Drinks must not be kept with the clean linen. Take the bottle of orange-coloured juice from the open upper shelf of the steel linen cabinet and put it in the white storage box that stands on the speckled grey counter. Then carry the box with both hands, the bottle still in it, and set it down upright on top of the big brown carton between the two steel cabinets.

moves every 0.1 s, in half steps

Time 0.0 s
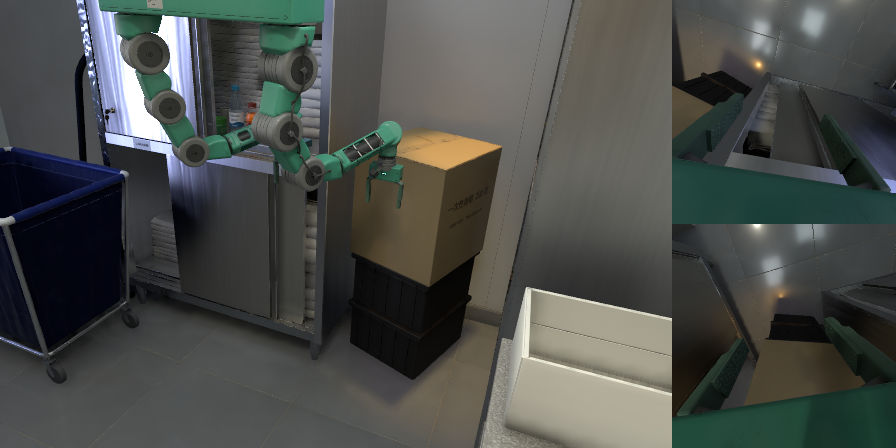C525 R551669657500600500408500539104e483618593 L464669696500600500408500539104e387621644

R500500500500500500460 L500500500500500500467
R495494503502490498460 L494492507502510500500
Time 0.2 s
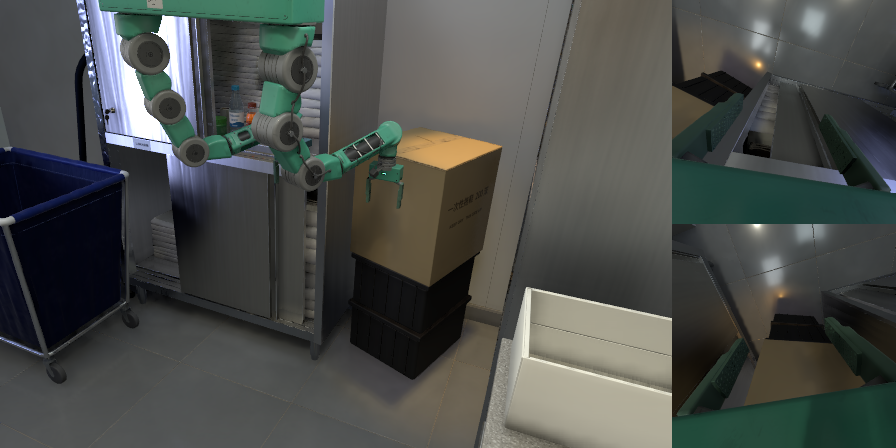C525 R551669657500600500408500538104e483618593 L464669696500600500408500539104e387621644

R487486505505476497460 L486478520504524499500
R477476512509458496500 L474460536509540498500
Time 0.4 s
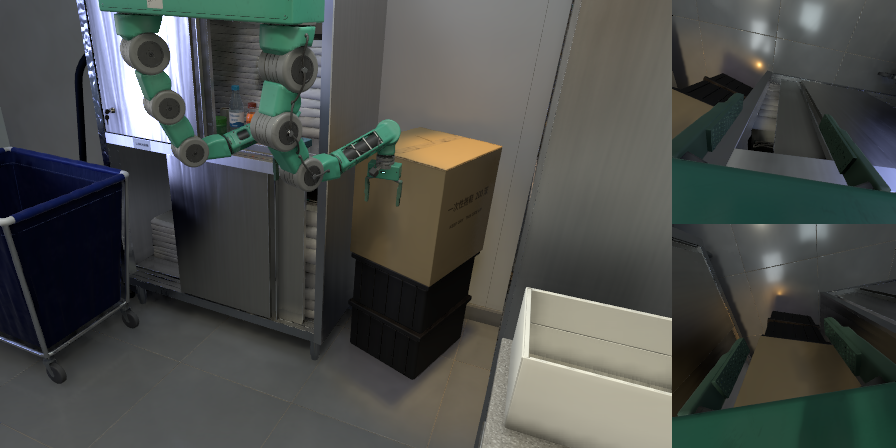C525 R550667658501600502404501528100e482618592 L462666699501600502413500549103e386621644

R468468516512440492460 L466446548513556498500
R463458519515428487460 L462434558516568499500
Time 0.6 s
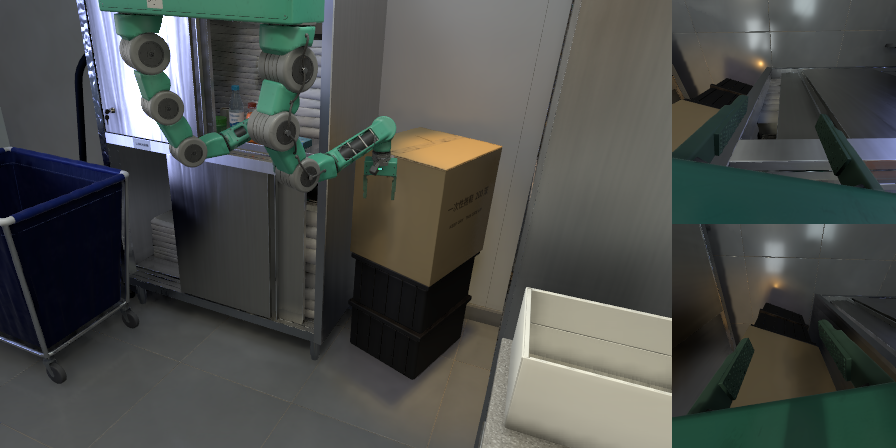C525 R546663660504600508400503505083e479618590 L458660704503600507425497566087e385621644

R459456520513420484460 L457428563520576502500
R459454522512420482468 L454426566522578504500
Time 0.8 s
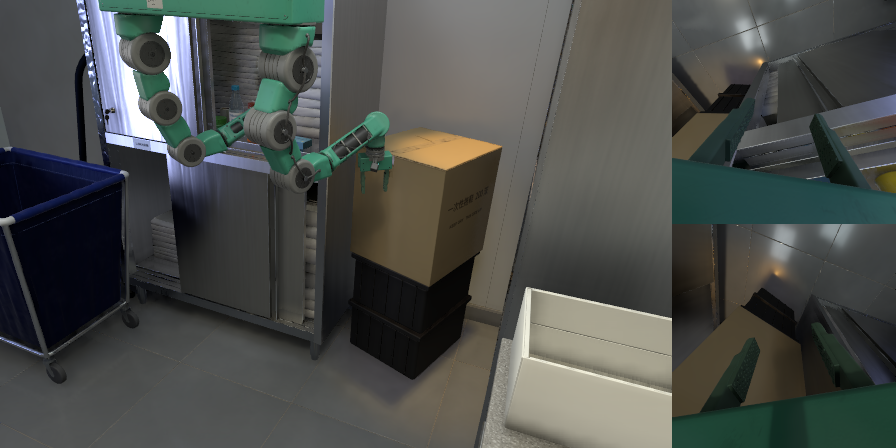C525 R542659662507599514403510476065e476618586 L454652711505599513446491584071e383621645

R459452522512420480500 L454424566521578506500
R459452522511420476500 L456424567521578508500
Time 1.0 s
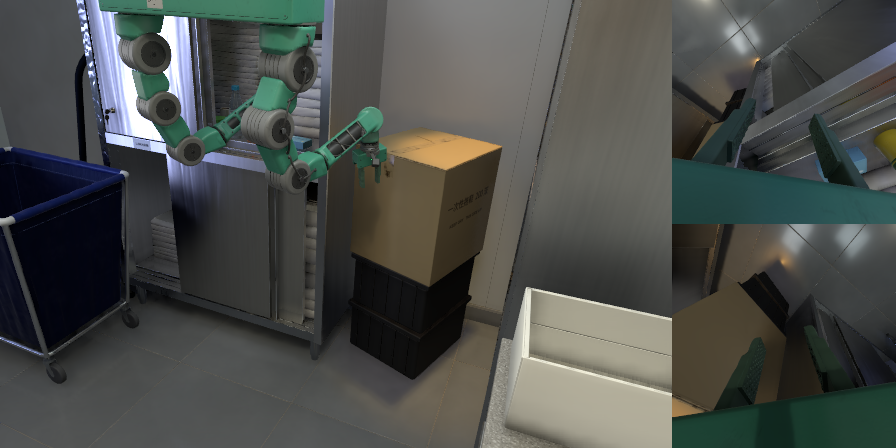C525 R537653664509597521415519451047e473618583 L449644718507598519472484594071e382621646

R457452520509418473500 L454424566522580513500
R459452520510420471500 L454428566525578515500
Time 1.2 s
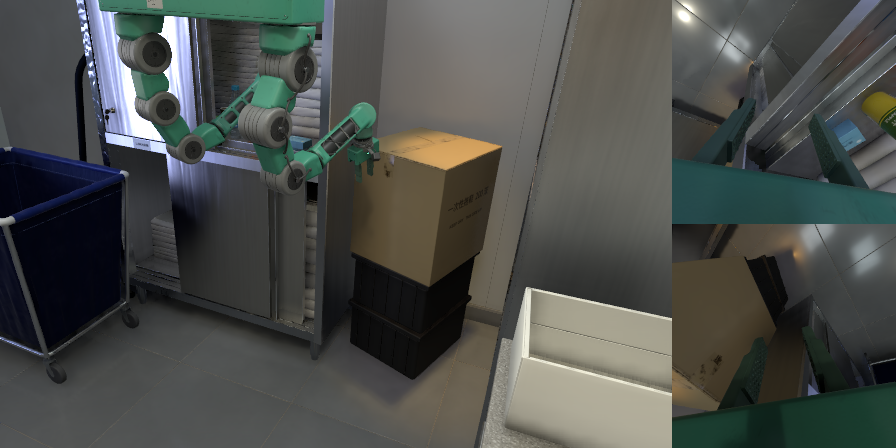C525 R533648666512595527435528429046e470617580 L444636725509597524500475597071e382620647

R459452522508422469500 L454430566527578516500
R457452522507424465500 L454432568527578520500
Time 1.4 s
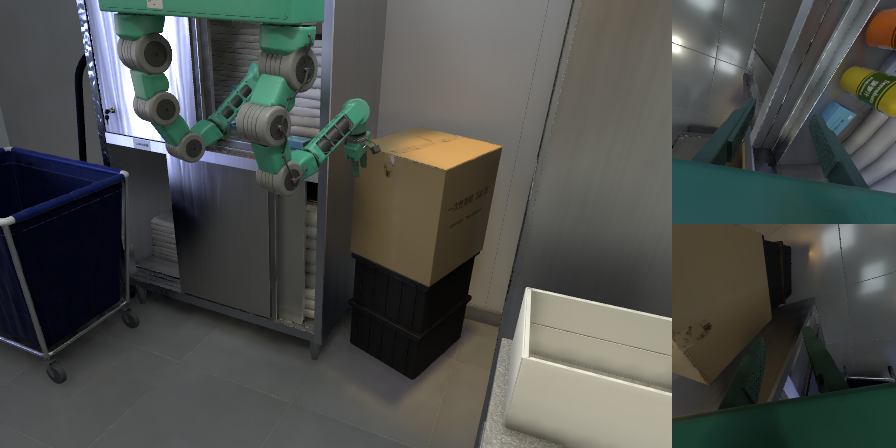C525 R529643669515593534461537416046e467616576 L439629731511594531528467590071e381619649

R457452522506424462500 L453438570528578522500
R459450520504424460500 L453444570528578524500
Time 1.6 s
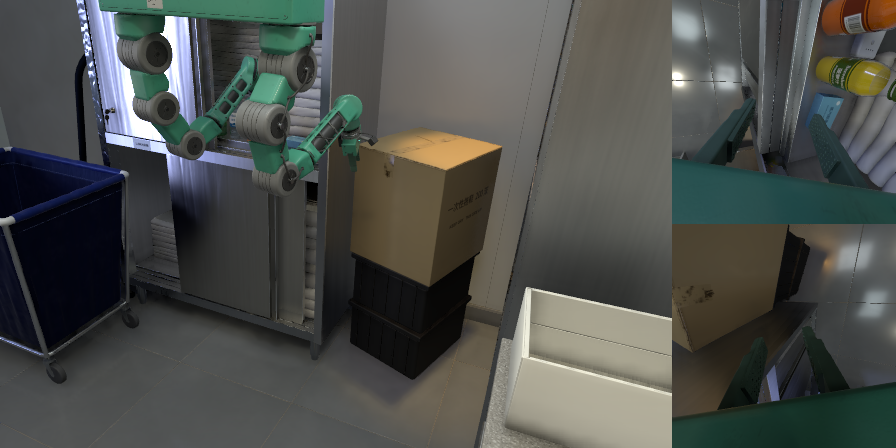C525 R524638671518590540491542410046e465616572 L434623739513592537554462575071e381618651

R457450520502426458500 L452448568529578526500
R457450522503428456500 L452448568531574529500
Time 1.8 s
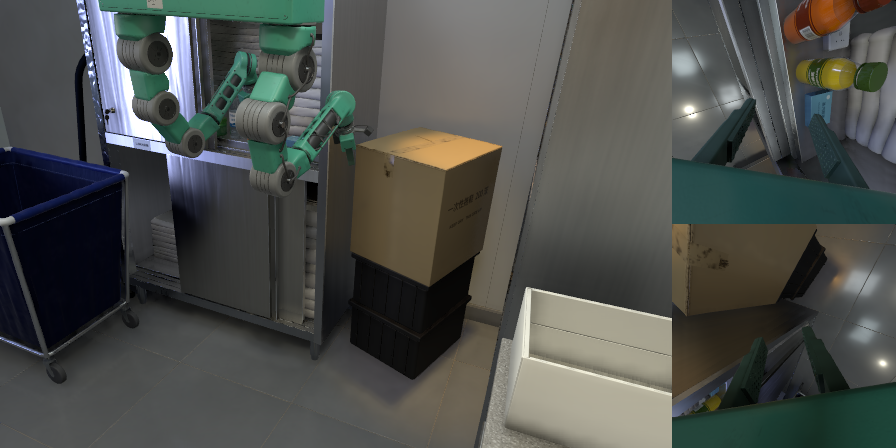C525 R520633673520587546521542412046e464615569 L429617746516589542576462553071e380617654

R459452522501430453500 L452450568533574531500
R459452520500432451500 L451450570534572533500
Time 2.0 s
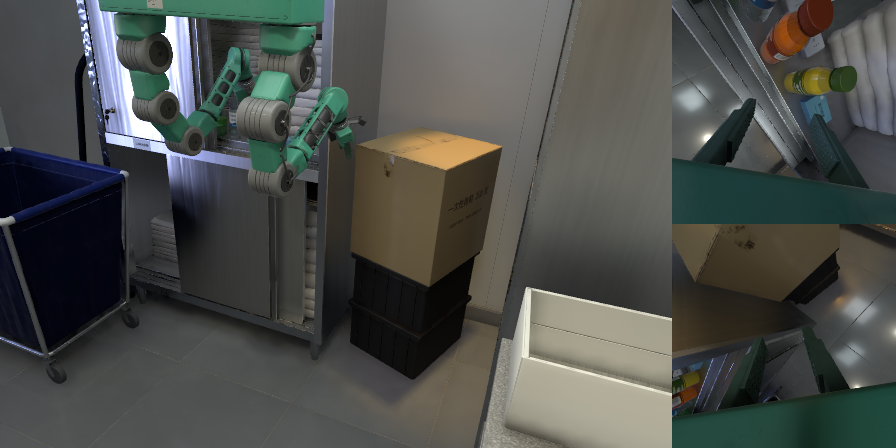C525 R515628675522583551549536421046e464614565 L424612753517586548590467527071e379616656

R459450520500432449500 L451452570534570535500
R460452518498436449500 L454452564534566535500
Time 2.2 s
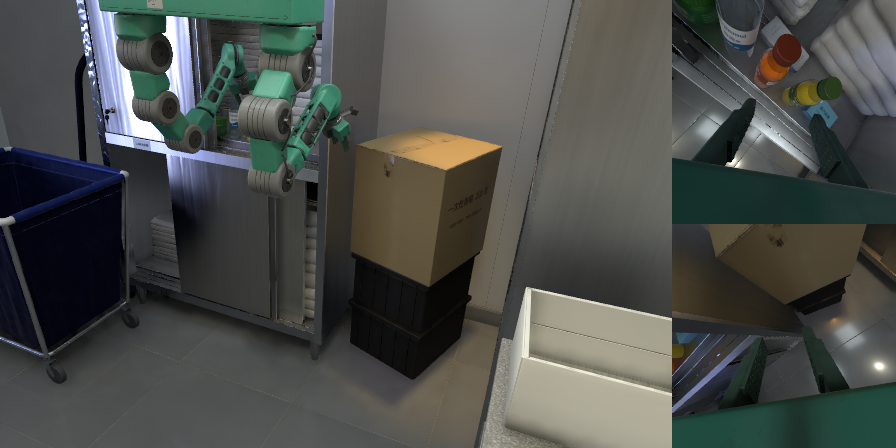C525 R511623677524578557573524436046e464613562 L419607760519582553597477500071e378615659

R462456517497444453500 L460458559530560535500
R471464514498456461500 L468466547525546529500
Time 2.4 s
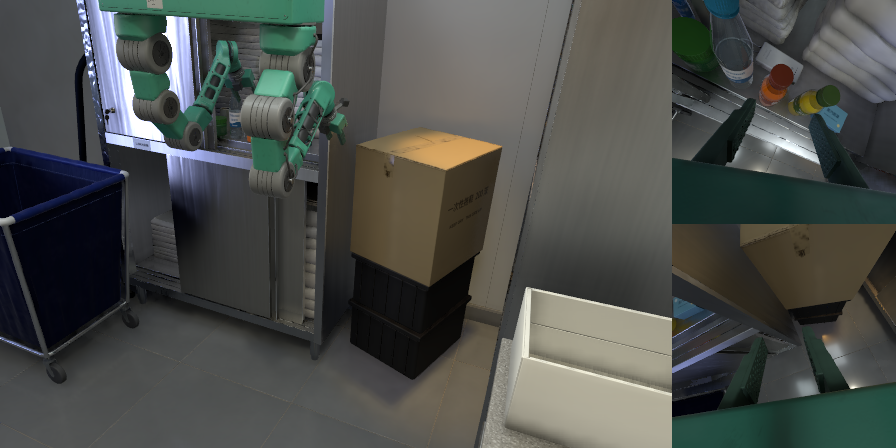C525 R507618679526575561586510451046e465612559 L415603766521579557597490478071e377614661

R479474512500468471500 L476472536520534522500
R487484505500482482500 L486484520514520513500
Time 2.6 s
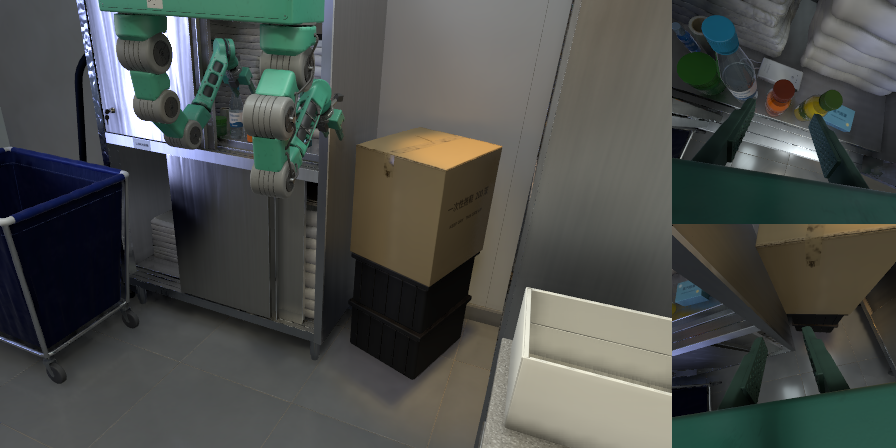C525 R505616680527572564591502460046e466612558 L413600769522577560595499468071e376613663

R493494503500492492500 L492494509505508505500
hold
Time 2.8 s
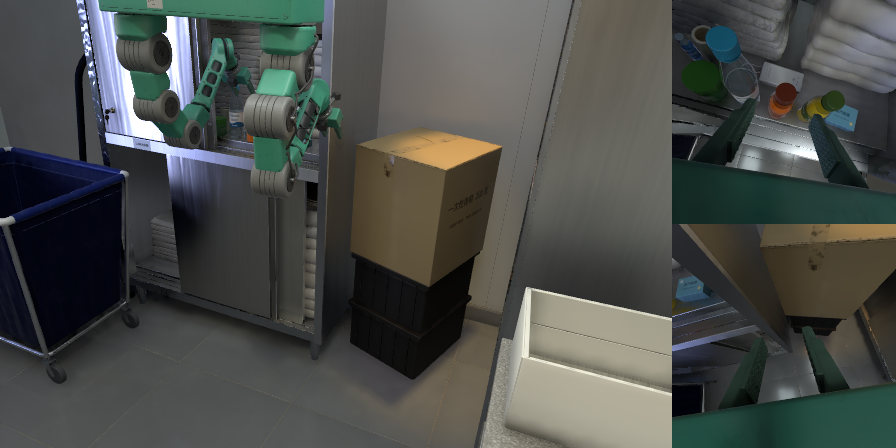C525 R505615680527572564592500461046e466611557 L412600769522577560594500466071e376613663

hold
hold
hold
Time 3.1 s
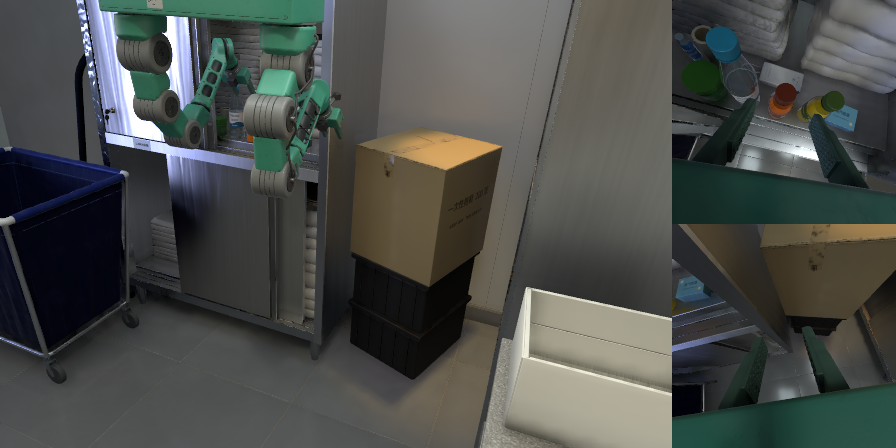C525 R505615680527572564592500461046e466611557 L412600769522577560594500466071e376613663

L502504500
L505522507
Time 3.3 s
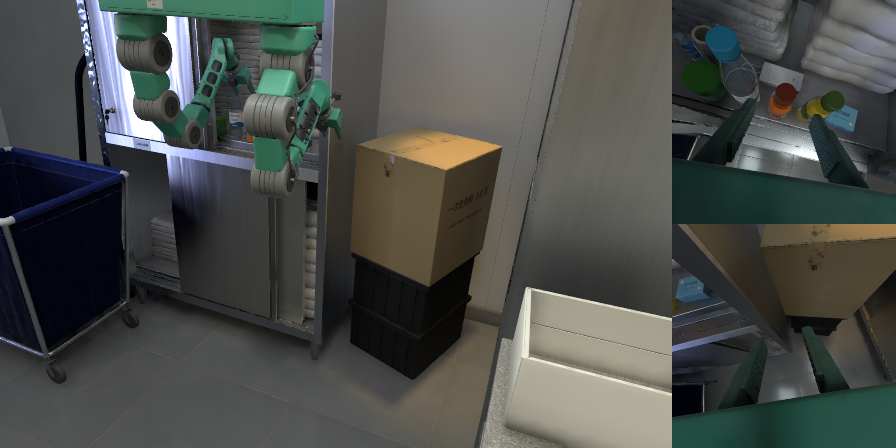C525 R505615680527572564592500461046e466611557 L412600770522577560594500466071e376613663

L507542516500502500500
L509556524
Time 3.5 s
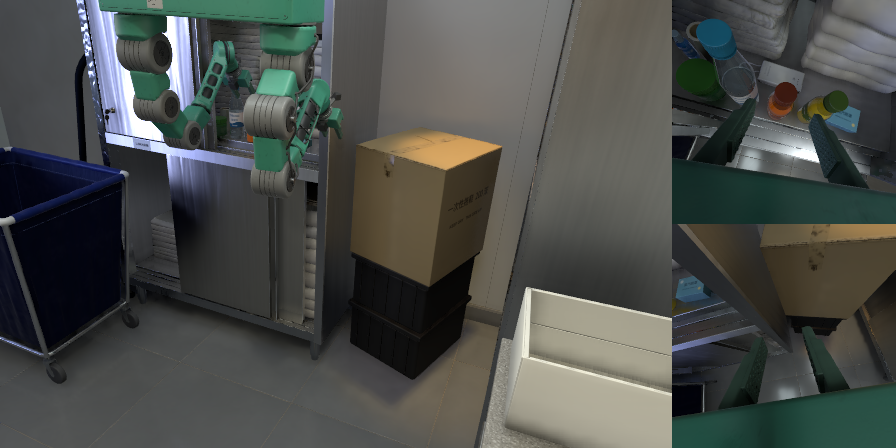C525 R505615680527572564592500461046e466611557 L413604771522577560594500466071e375614662

L513562529500502500500
L514566529
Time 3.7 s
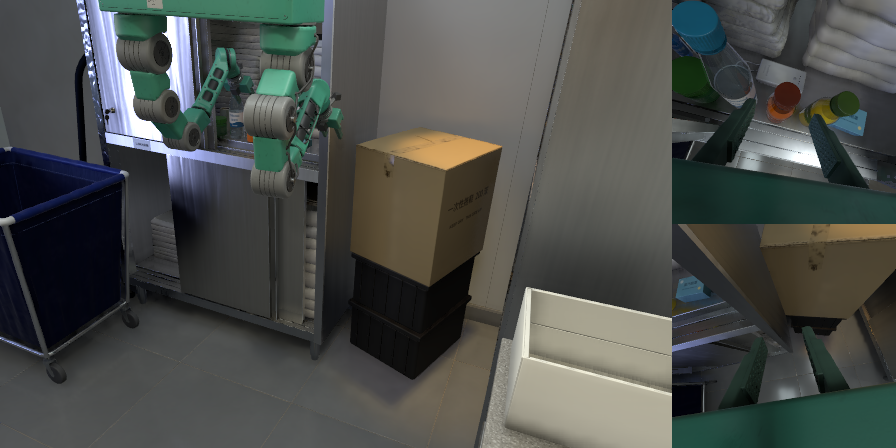C525 R505615680527572564592500461046e466611557 L414611774522577560594500465071e375615662

L513568529500502500500
L513568529
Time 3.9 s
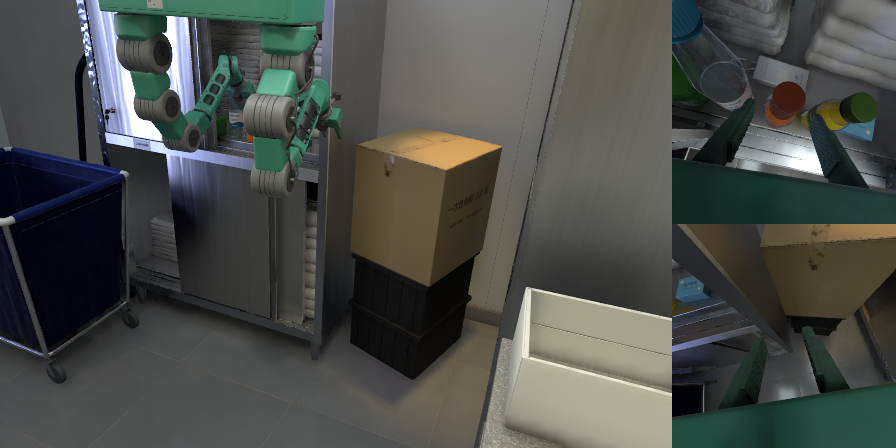C525 R505615680527572564592500461046e466611557 L416618777523577560593500464071e375616661

L513566529502502498500
L511558525
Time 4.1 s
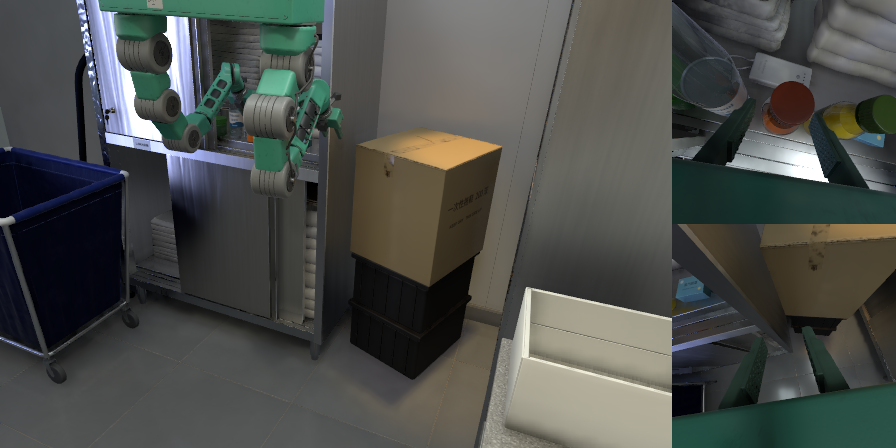C525 R505615680527572564592500461046e466611557 L417625780523577560593500464071e375616661

L506544520500502500500
L504524513
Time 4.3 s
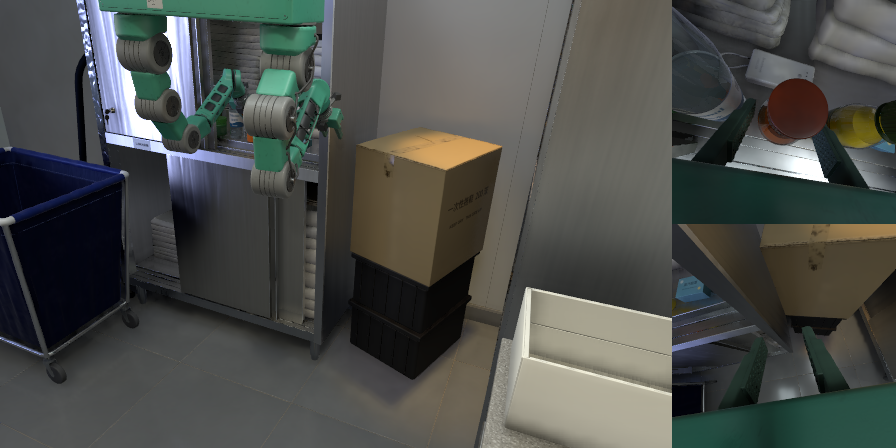C525 R505615680527572564592500461046e466611557 L418630782524577560593500463071e375616661

hold
hold
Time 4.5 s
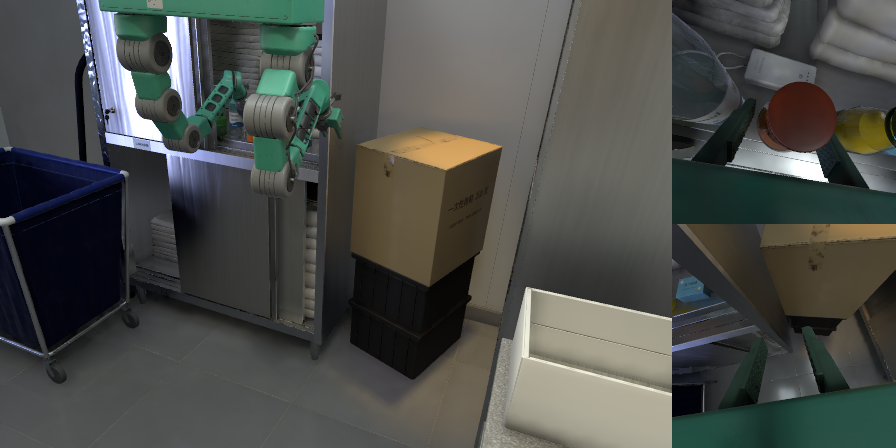C525 R505615680527572564592500461046e466611557 L418631783524577559593500463071e375616662

L500500498
hold
L500500500500500500480
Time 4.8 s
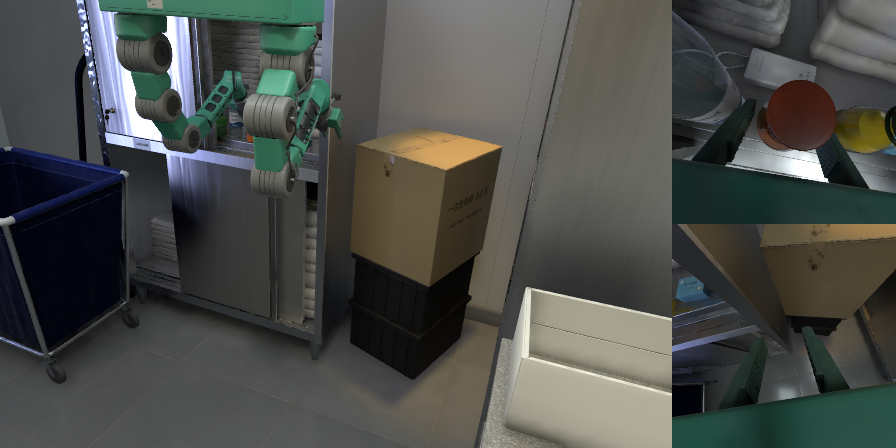C525 R505615680527572564592500461046e466611557 L418631783524577559593500463071e375616661

L500500500
hold
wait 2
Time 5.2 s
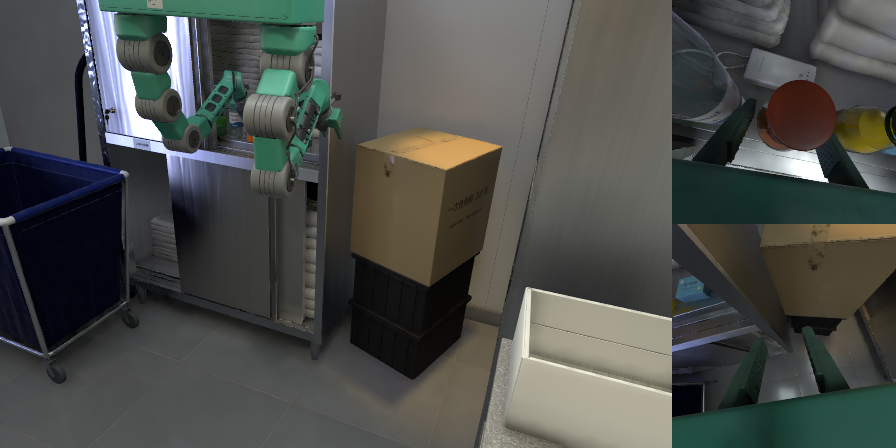C525 R505615680527572564592500461046e466611557 L418631783524577559593500463069e375616661

hold
hold
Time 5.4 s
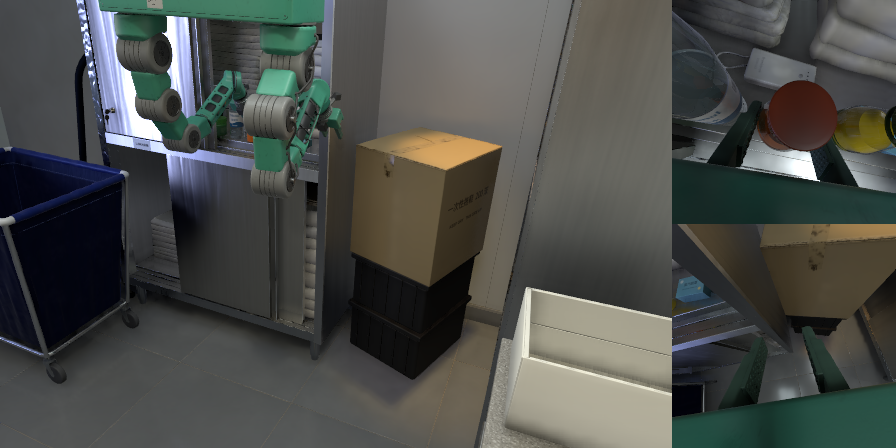C525 R505615680527572564592500461046e466611557 L418631783524577559593500463056e375616661

hold
hold
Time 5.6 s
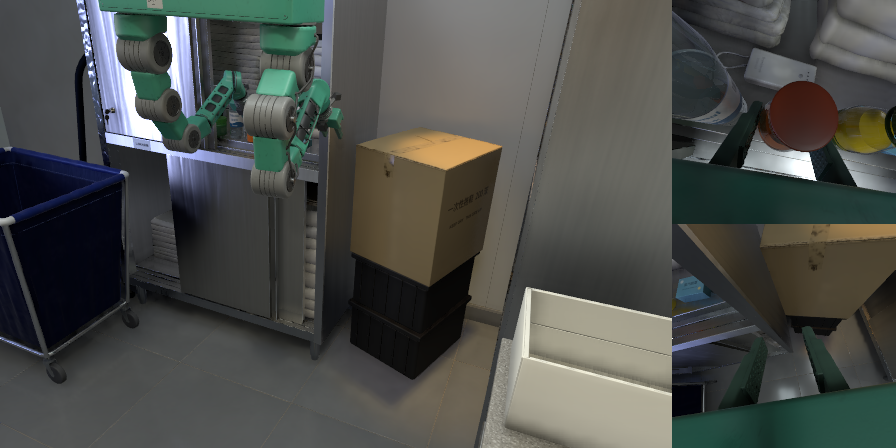C525 R505615680527572564592500461046e466611557 L418631783524577559593500463055e375616661

L500500500500500500495
L500488498
L499470496
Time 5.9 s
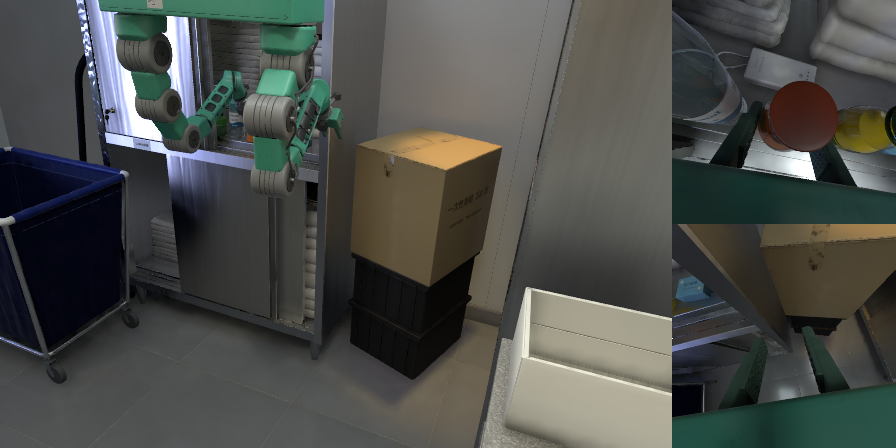C525 R505615680527572564592500461046e466611557 L418631783524577559593500463055e375616662

L495446487
L487428473
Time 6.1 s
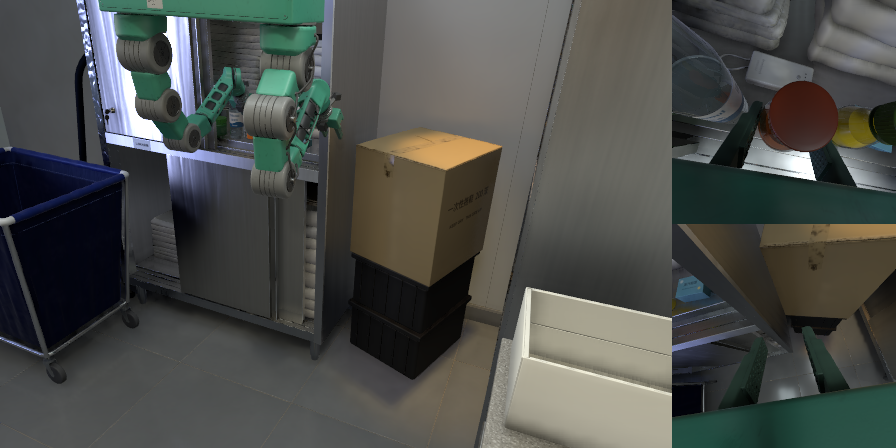C525 R505615680527572564592500461046e466611557 L418626782524577559593500463054e375616662

L479430451
L471444433
